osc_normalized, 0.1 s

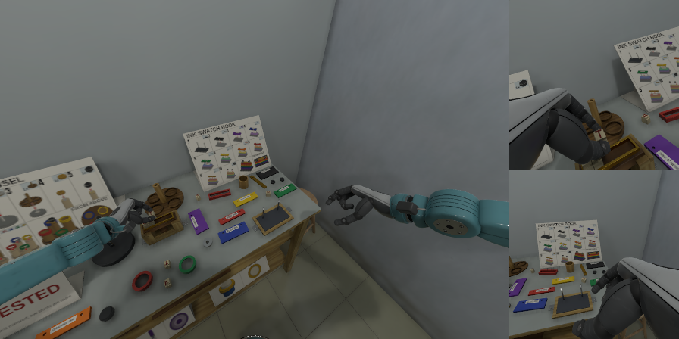R 408 -236 249, 0 67 -74, 100 0 -1, 34, tips 15 13 125, 15 80 125, 6 44 74. L 489 363 141, 42 -32 -85, -86 -45 -25, 9, tips 16 -28 124, 16 -59 126, 7 -45 62. Base. Camera 123 -2 653, 76 -2 -65, -2 -100 0

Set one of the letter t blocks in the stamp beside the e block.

[0.000, 0.000, 0.000, 0.000, 0.000, 0.000, 0.29, 0.000, 0.000, 0.000, 0.000, 0.000, 0.000, 0.000, 0.000, 0.000, 0.001, -0.001, -0.004, -0.003, 0.001, 0.006, 1.00, 0.000, 0.000, 0.000, 0.000, 0.000, 0.000, 0.000, 0.000, 0.000, 0.000, 0.000, 0.000]
